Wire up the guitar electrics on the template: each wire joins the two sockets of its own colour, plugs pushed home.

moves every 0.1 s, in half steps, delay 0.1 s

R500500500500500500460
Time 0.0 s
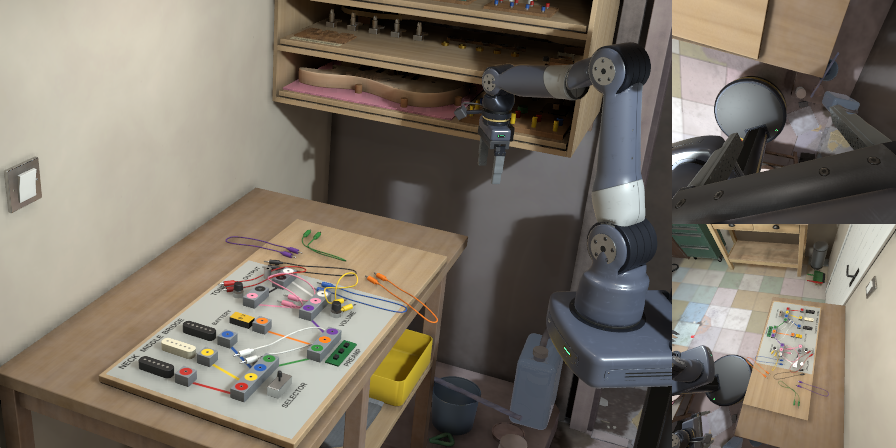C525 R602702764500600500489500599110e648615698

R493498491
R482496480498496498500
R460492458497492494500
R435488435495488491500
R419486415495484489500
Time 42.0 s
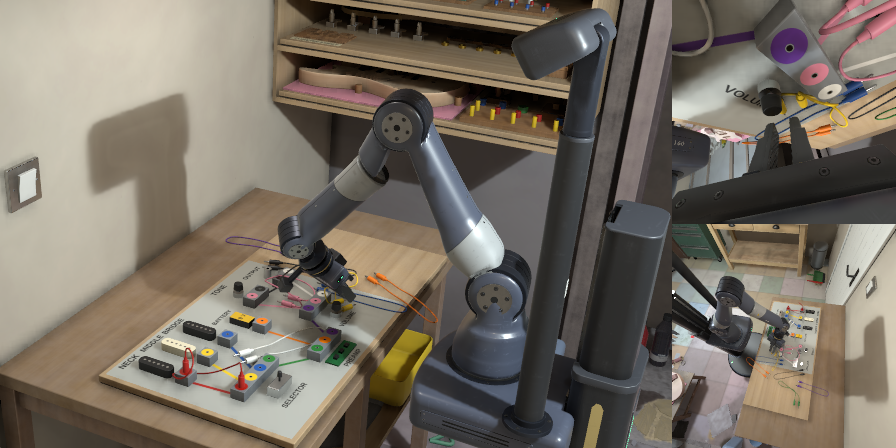C525 R519745681549578539438500578017e536629643

R504522502
R500526500
R500524500
R502518500
R502512500
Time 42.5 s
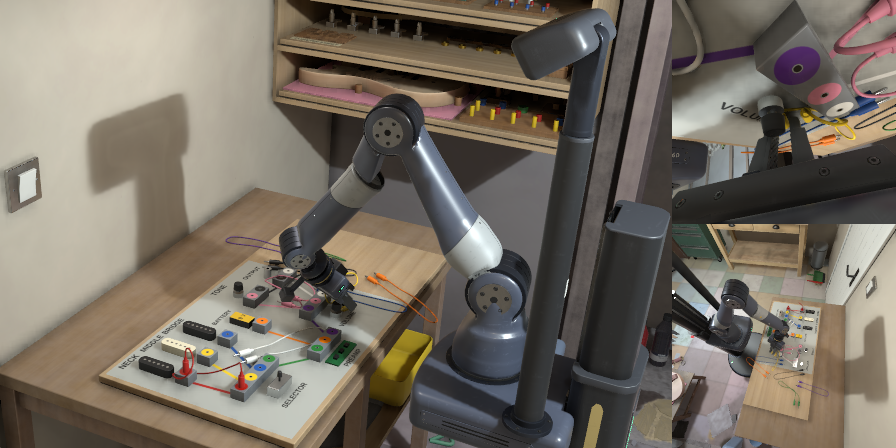C525 R519751681549578539438500578017e533632645

hold
hold
R500502500498500500483
hold
R498504502500500502500
hold
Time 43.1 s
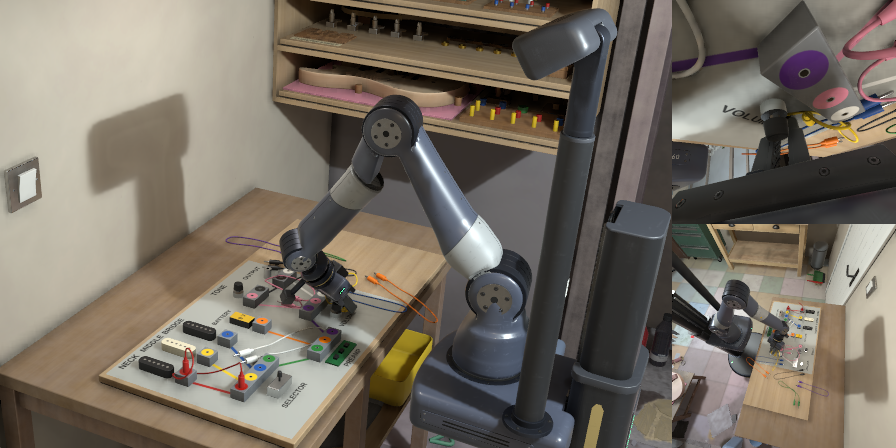C525 R520752681550578538438501578011e532633645

hold
hold
R511496509
R522484516
R526452517
R521422510500502502500
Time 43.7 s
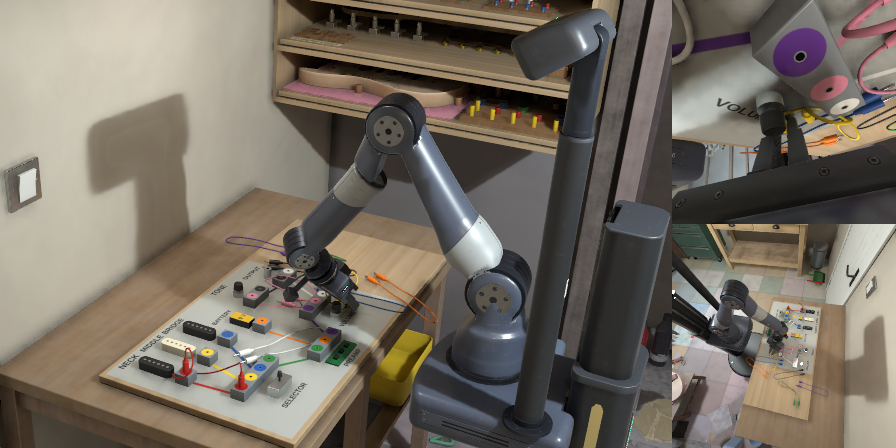C525 R522751683549578538438501578010e534631646

R513404505495510508500
R506398501490516515500
R502402498483524524500
R500410498477532532500
R500414500474532537500
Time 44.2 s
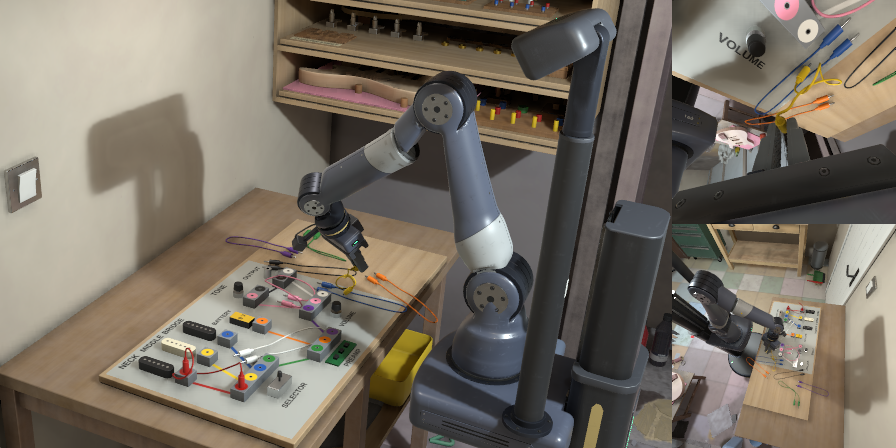C525 R524726684543586527447500585010e557618642

R500414500475530542500
R500412498475528544500
R498412500475522544500
R498410500479518546500
R500412500481516546500
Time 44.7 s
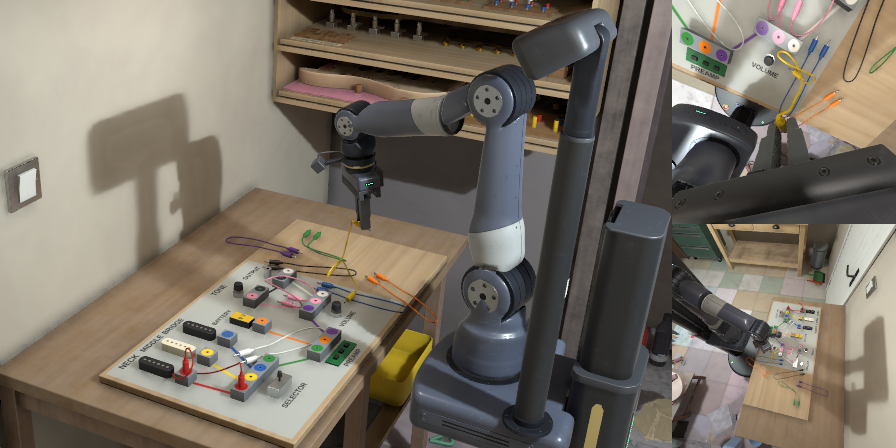C525 R524701684508600496471506596010e579613634

R500412498483512544500
R498412500485510547500
R496412500489506547500
R492412499491504545500
R484412498493500546500
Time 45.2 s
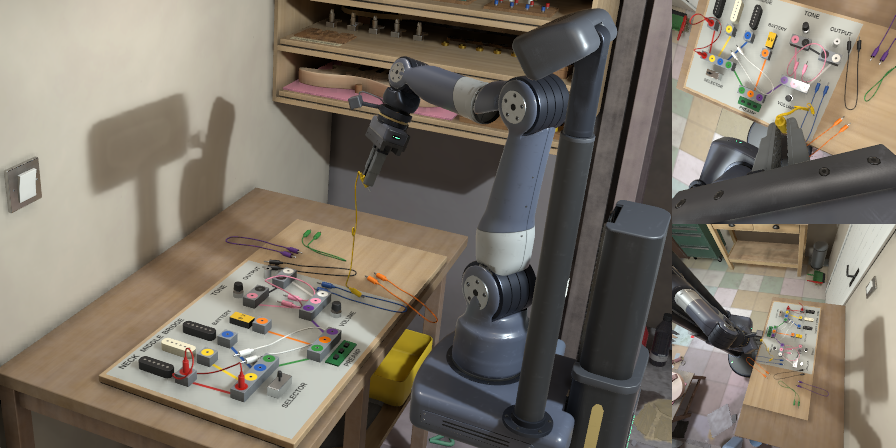C525 R523676684463591483478509597010e590613623

R476410499497498546500
R466418496498494542500
R454430495498492536500
R442450494499492524500
R434470493499492512500
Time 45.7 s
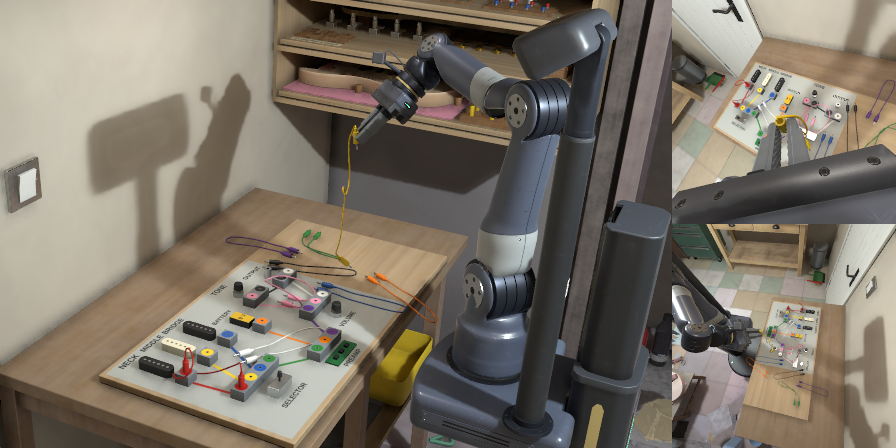C525 R515653684431569478473503596010e591613619

R422488494500494504500
R412498493500494500500
R403500490500496498500
R393500489
R386500490
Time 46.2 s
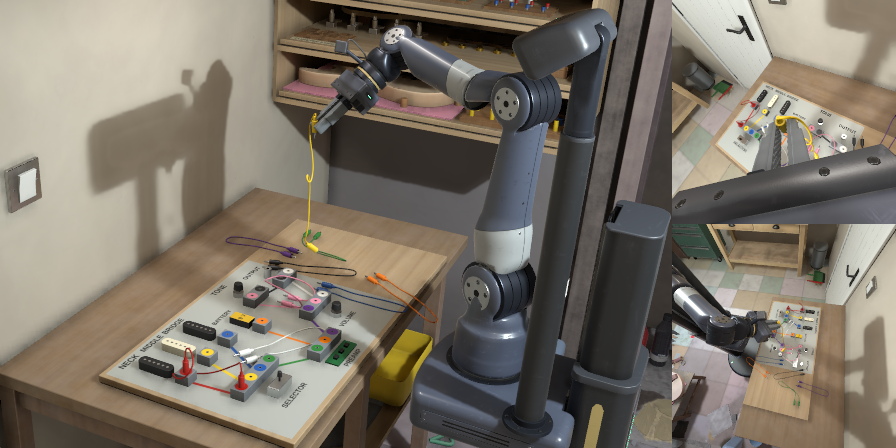C525 R493649681430567474467502594010e586612629

R384500490500504502500
R390500490502506502500
R401500489502506504500
R410500492500506504500
R422500494500506504500
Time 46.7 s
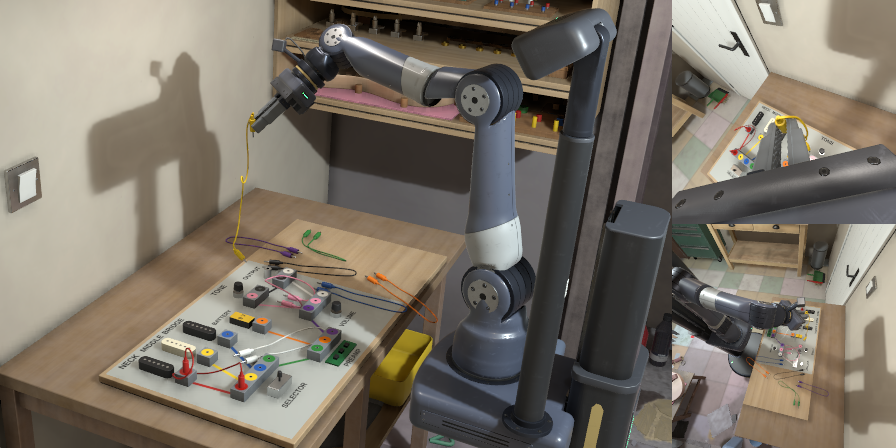C525 R462649678429566476469502595010e571614640

R434498495502506504500
R444498494502506504500
R456498495500506504500
R468498499500504504500
R480500498
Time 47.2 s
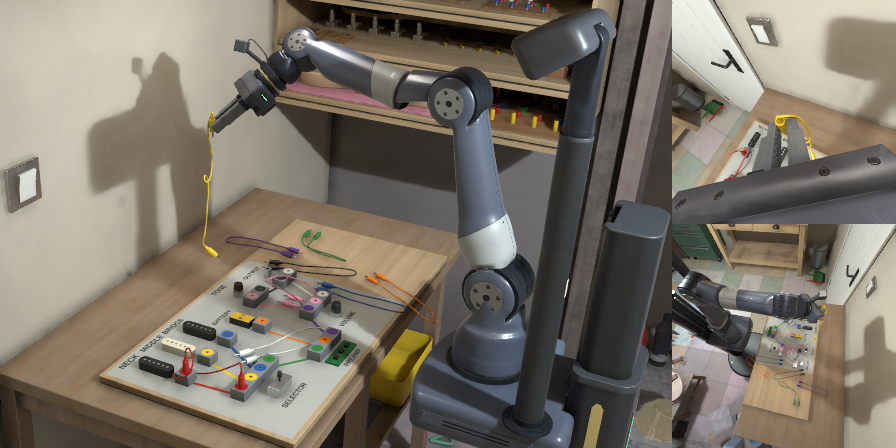C525 R444650676426564480474501597010e560618644

R488498499500502502500
hold
hold
hold
hold
